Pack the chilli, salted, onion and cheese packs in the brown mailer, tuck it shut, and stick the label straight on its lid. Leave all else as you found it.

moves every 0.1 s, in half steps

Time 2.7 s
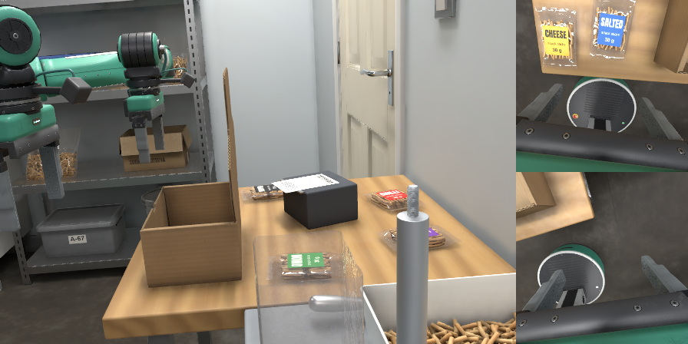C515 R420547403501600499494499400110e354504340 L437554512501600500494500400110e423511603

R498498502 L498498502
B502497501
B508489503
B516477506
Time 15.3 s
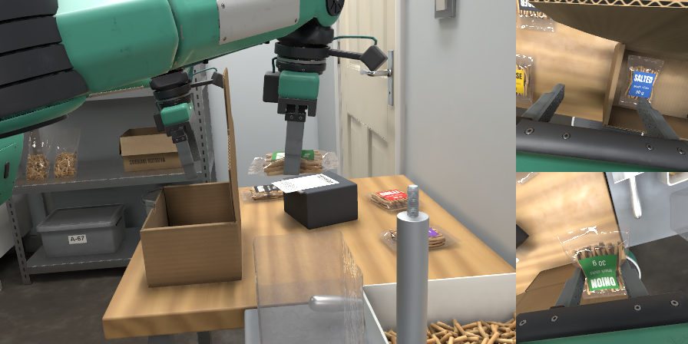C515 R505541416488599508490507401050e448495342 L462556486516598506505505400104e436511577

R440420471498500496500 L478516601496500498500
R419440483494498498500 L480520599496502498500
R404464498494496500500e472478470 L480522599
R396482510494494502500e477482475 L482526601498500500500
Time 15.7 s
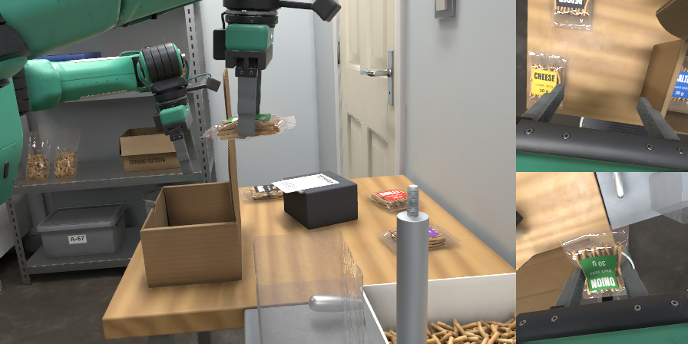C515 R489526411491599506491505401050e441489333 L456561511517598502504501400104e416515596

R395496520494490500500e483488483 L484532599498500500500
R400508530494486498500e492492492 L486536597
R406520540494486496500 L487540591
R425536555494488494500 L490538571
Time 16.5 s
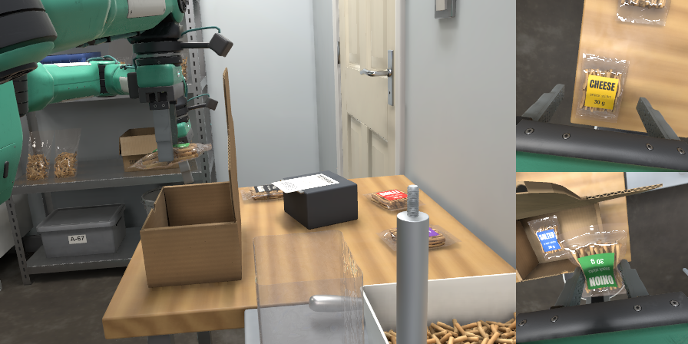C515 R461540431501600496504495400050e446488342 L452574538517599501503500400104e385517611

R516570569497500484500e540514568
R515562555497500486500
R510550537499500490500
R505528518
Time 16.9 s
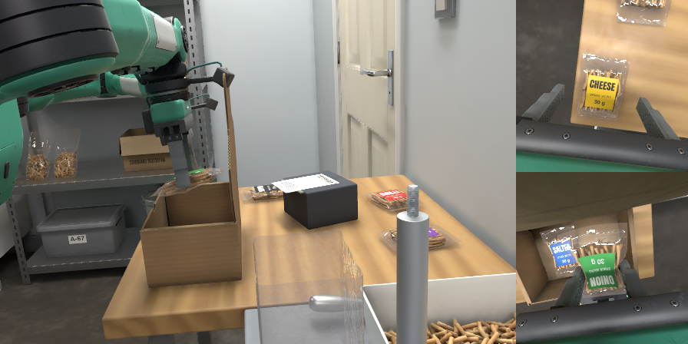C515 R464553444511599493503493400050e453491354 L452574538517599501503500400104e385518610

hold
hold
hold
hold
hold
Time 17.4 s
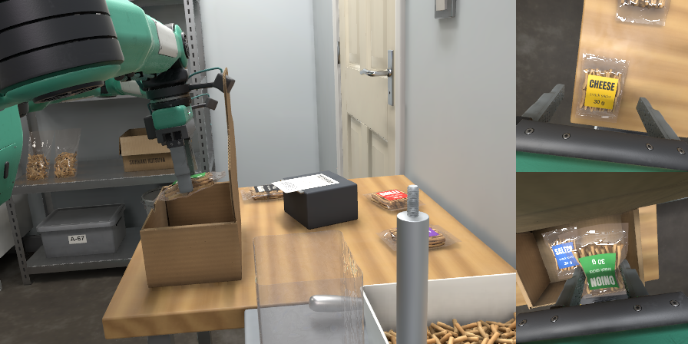C515 R464554444511599494503493400050e453492355 L452574538517598501503500400104e385518610

R498526498500502500500 L498524498500498500500
R500554500 L496550498
R500576500 L496556498
R500584498 L498544498
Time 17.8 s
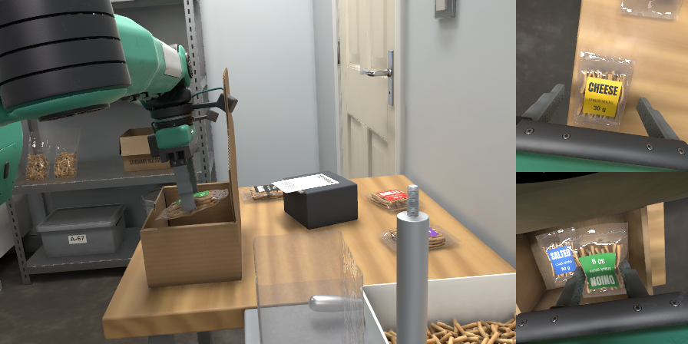C515 R464562445511599494503493400050e454497356 L451581538517599501504500400104e385520610

R498578496498500500500 L498524498
R498562498 Le504494500
R498548500 L498498498
R498536498
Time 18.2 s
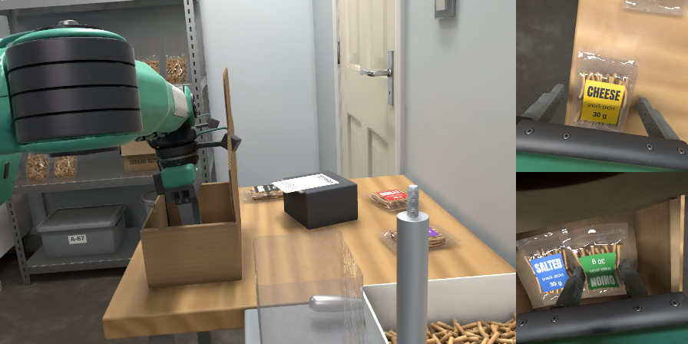C515 R464578445510599493503492400050e456505357 L452585538517598501504500400104e386520610

R500518496
R498504498
hold
R498498498502500500518 L498498498500500500460
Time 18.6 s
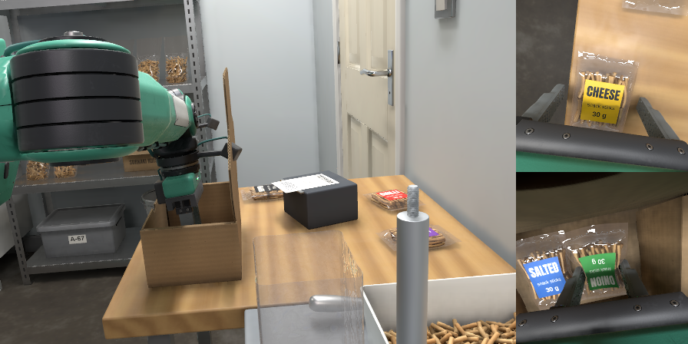C515 R464581444511599493503492400050e456507357 L451585538517599501504500400104e386520610

L498498498500498500460
L498498498500500500460
L498498498500500500490
L498498500500500500490
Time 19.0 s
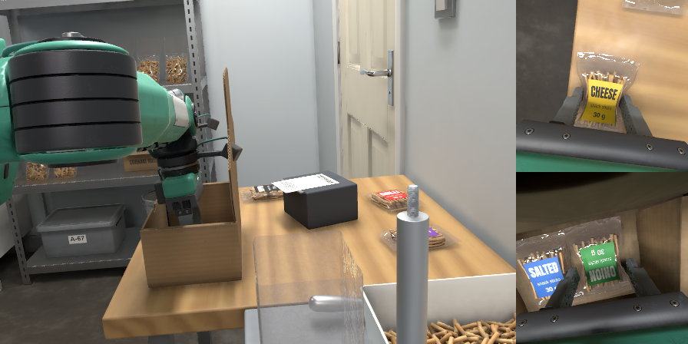C515 R464581444510599493503493400068e456507357 L451585538517599501505500400054e386520610

L498498498500500500495
hold
hold
hold
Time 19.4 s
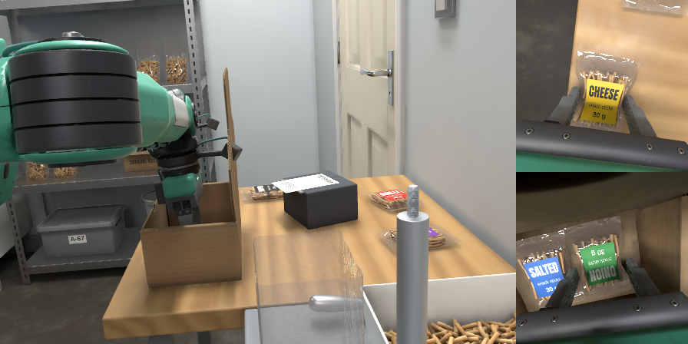C515 R464581444510599493503493400068e456507357 L451585538517599501505500400063e386520610

hold
hold
hold
hold
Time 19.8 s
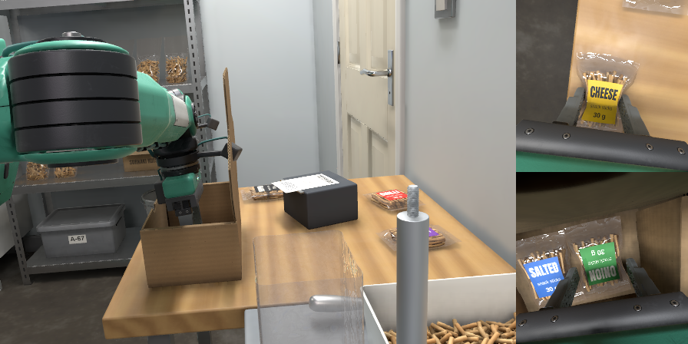C515 R464581444510599493503493400068e456507357 L451585538517599501505500400050e386520610

hold
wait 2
L500496498
hold
hold
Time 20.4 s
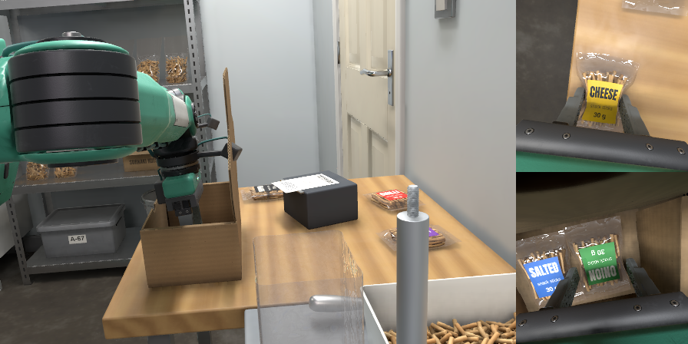C515 R464581444510599493503493400068e456507357 L452585538517599501505500400050e386520610

L498498498
hold
hold
R498466500 L498466498
R498432500e496460502 L498434494
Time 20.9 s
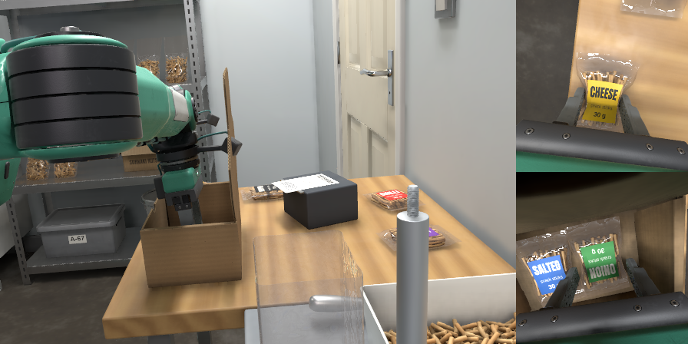C515 R464576445511599494503493400068e456506357 L452581538517599501505500400050e386519610

R496406498e492444496 L501416478
R496400494500502500500 L503418456500498498500
R499408486500514500500 L506432430
R499422476502526498500 L509448411502498500500
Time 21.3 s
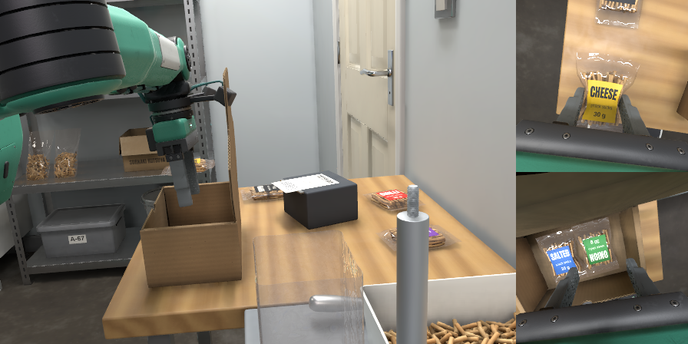C515 R464559443511599493498493400068e454494355 L452567529518598500506499400050e394516608

R498438464502534498500 L508458403
R499450456502536498500 L508460399502498500500e612484433
R501450446502536498500 L506464397502500500500e610482425
R500446434502536498500 L506468399502502500500
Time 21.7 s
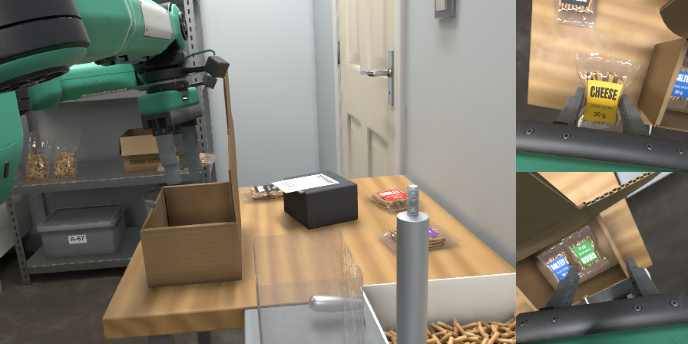C515 R465546433510599492470495405068e449488347 L456558506518598502506501400050e418513595

R503442420502538498500 L506472397504500500500
R505442414502536498500 L506476397e590480403
R509444411502536498500 L508480395504500500500e584480395
R511450415502536498500 L512486397504500500500e574484393
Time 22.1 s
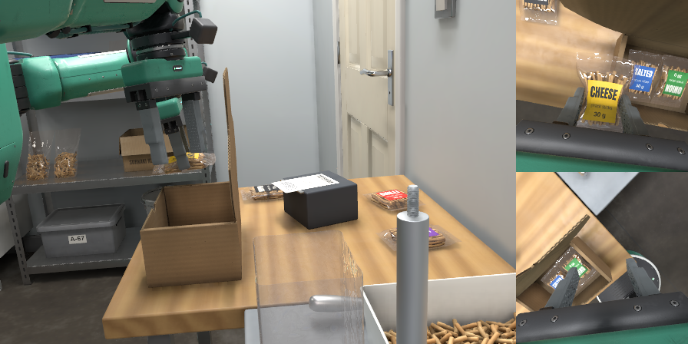C515 R467534415509599491445498416068e439485332 L458553484517598506507504400050e438509575

R513456421502536496500 L520496399504500500500e564488396
R514462431502534496500e458490460 L527506406504502500500
R513470447500528498500e470488474 L526514426502504500500
R508478465500520498500e483496485 L519520453
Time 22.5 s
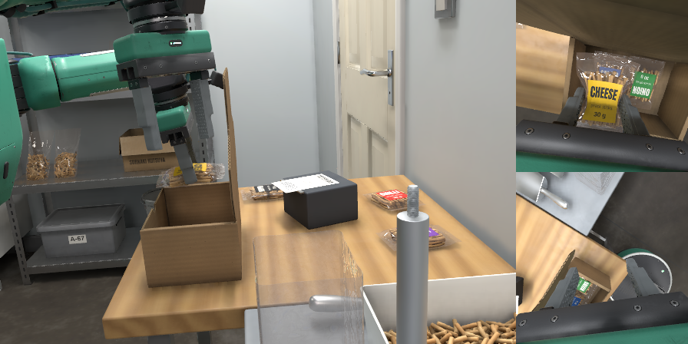C515 R471527401509599490427500431068e430483323 L464555465517598508505507400050e450507555

R503490486498510498500 L511516479
R500494498
hold
hold
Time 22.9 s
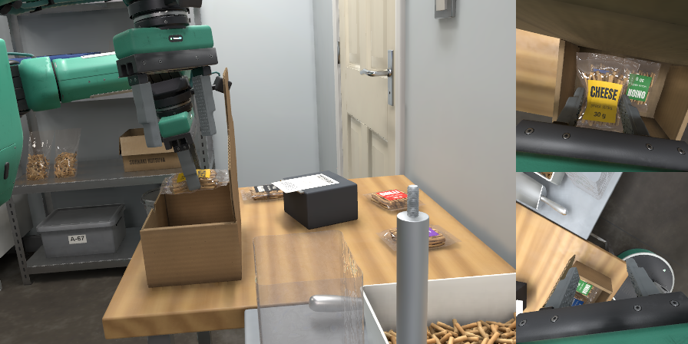C515 R472526400510599489426500433068e429483322 L465557464517598508505507400050e451509552

hold
L498500500
hold
L498500502
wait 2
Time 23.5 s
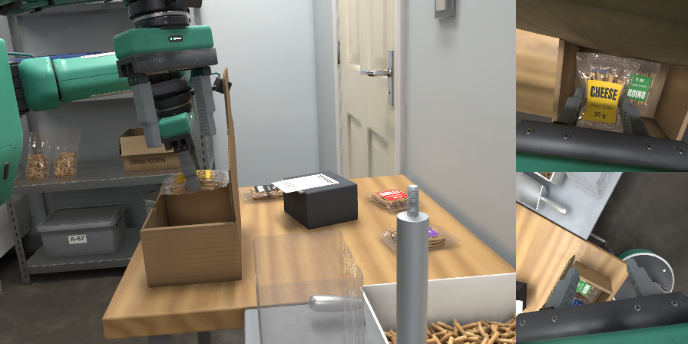C515 R472526400510599489426500433068e429483322 L465557464517598508505507400050e451509552

hold
L500532502
L500566504
L500582504
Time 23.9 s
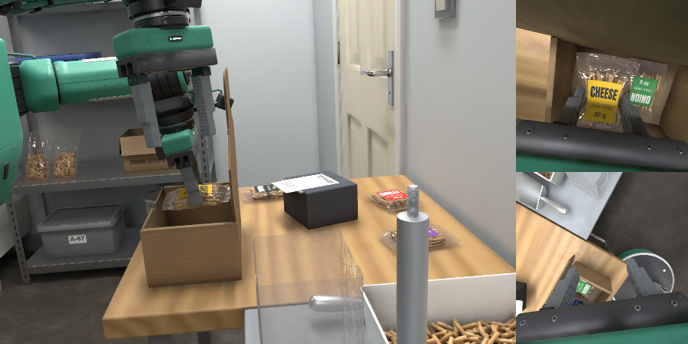C515 R472526400510599489426500433068e429483322 L466566464517598508505507400050e451513552

L500578504
L498564502
L498546502500500500518
L498522500
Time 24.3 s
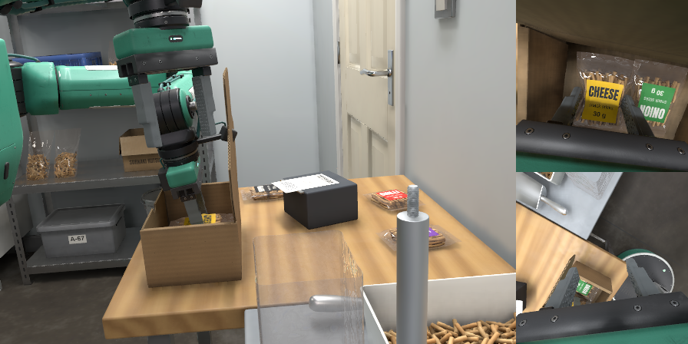C515 R472526400510599489426500433068e429483322 L466579465517598508505507400067e451521553

hold
hold
hold
hold
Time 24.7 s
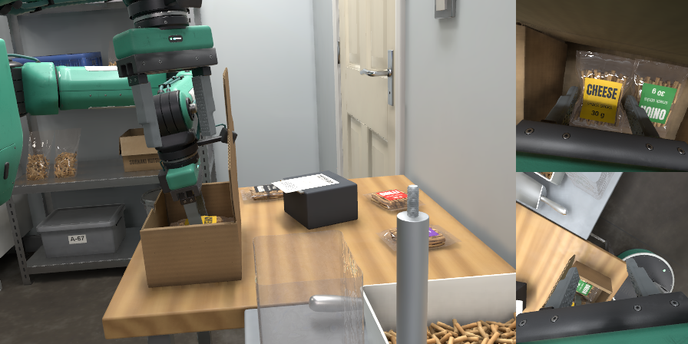C515 R472526400510599489426500433068e429483322 L466579464517598508505507400068e451522552

hold
hold
hold
L498498502
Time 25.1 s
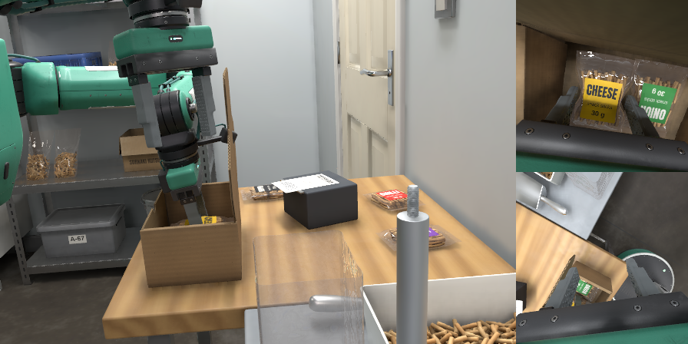C515 R472526400510599489426500433068e429483322 L466579464517598508505507400068e451522552

hold
hold
hold
L498466500
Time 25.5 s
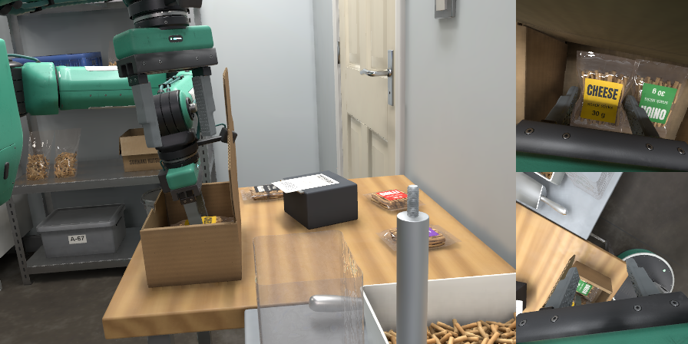C515 R472526400510599489426500433068e429483322 L466579465517598508505507400068e451522553

L498430502500500498536
L498406504e502446504
Re502502500 L501402514500504500500e495442512
L509420546498512498500
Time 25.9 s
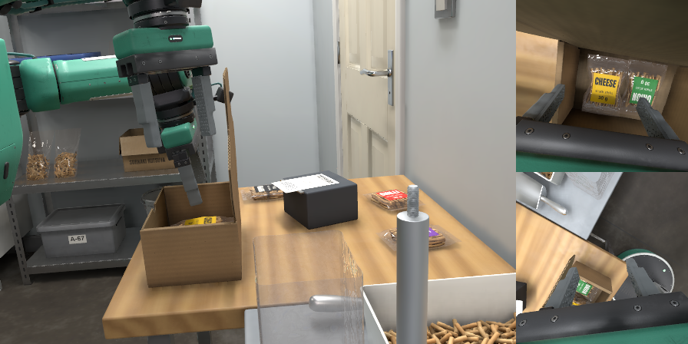C515 R472526400510599489426500433068e429483322 L466561466518598507504507400104e450512554

L517450579496522494500
R498498504 L520470601494526492500
L522480605494528492500
L524486603494528492500
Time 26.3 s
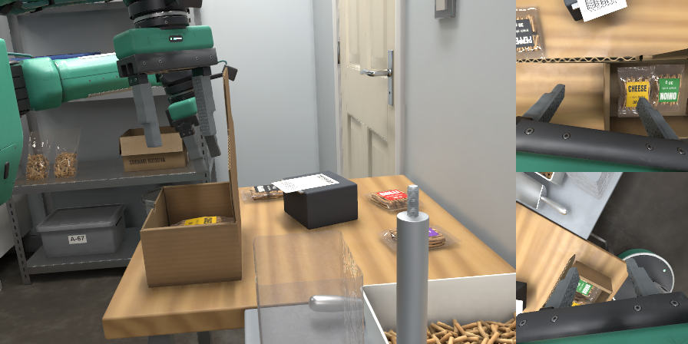C515 R472526400510599489426500433068e429483322 L470553488524597499483503401104e438510575

L526488601496528492500e418504597
L530486600498528492500
L538484596500528494500
L551486591502528494500
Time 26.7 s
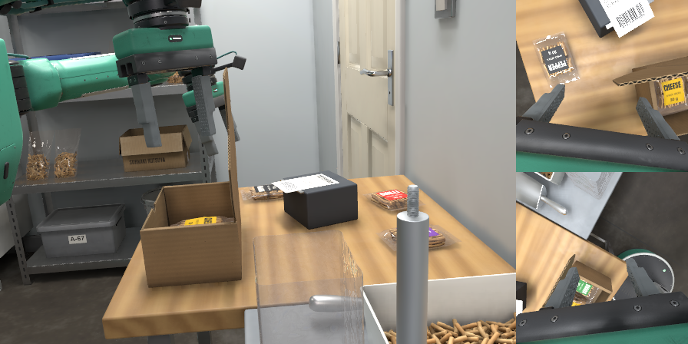C515 R471526400510599489426500433068e429483322 L477551509527596492463502407104e420511593

L565488582504530494500
L580492563504532492500
L593494541501534490500e506504496
L603498520497534490500e525502481
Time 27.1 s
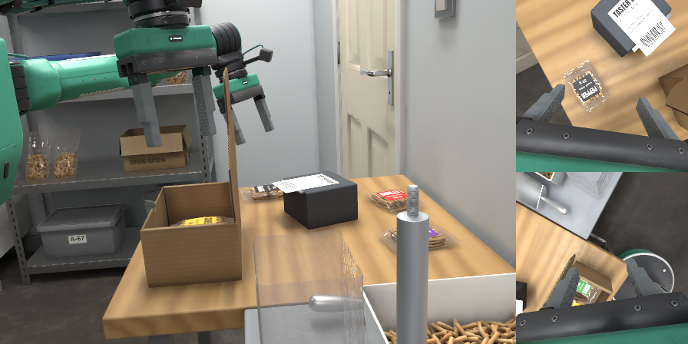C515 R472526400510599489426500433068e429483322 L492549521530595487445506417104e415513597

L608502502496534492500
L608508490494534492500
L605512480492532492500
L603516472492528492500
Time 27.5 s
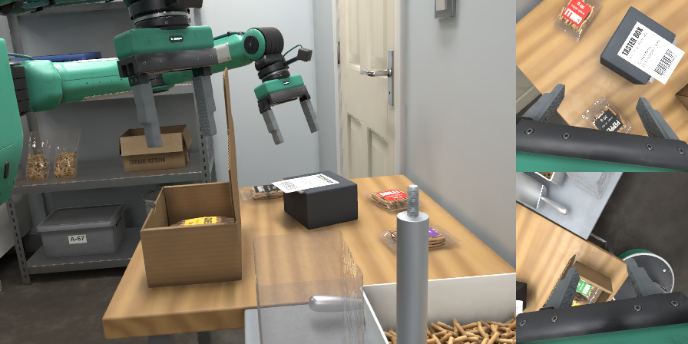C515 R472526400510599489426500433068e429483322 L518552521529592474425505435104e425515589

L602522466494524494500e566516430
L598528458494518494500e568516422
L593532454494516494500e561518418
L591538449494514494500
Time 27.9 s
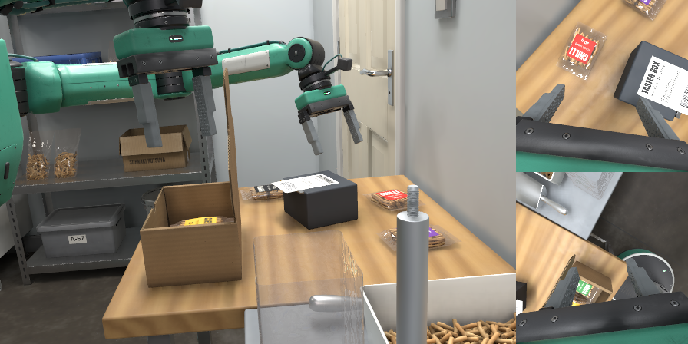C515 R472526400510599489426500433068e429483322 L539558514527590465416504446104e438519574

L587538447494510494500
L585542445494508494500
L583544447494508494500
L566542456496506494500
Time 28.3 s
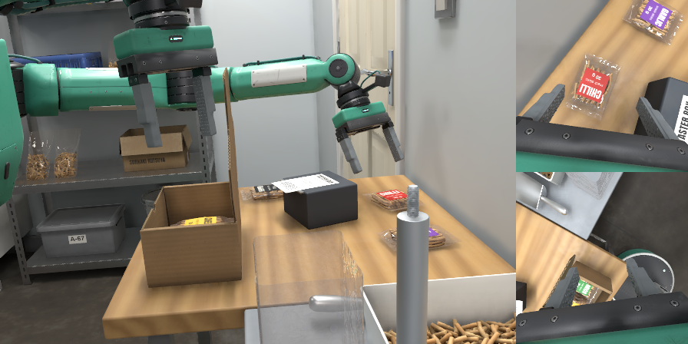C515 R472526400510599489426500433068e429483322 L557568504527587459413504452104e451523553

L544538467
L519522483500500498500
L504506492500500498500
hold
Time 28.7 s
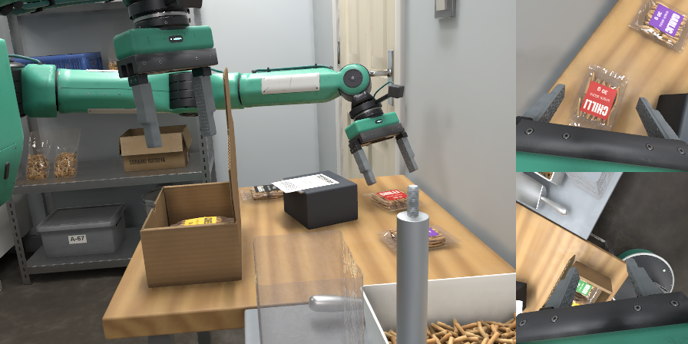C515 R472526400510599489426500433068e429483322 L562572501528587458412505452104e454525541

hold
hold
hold
L496496496
hold
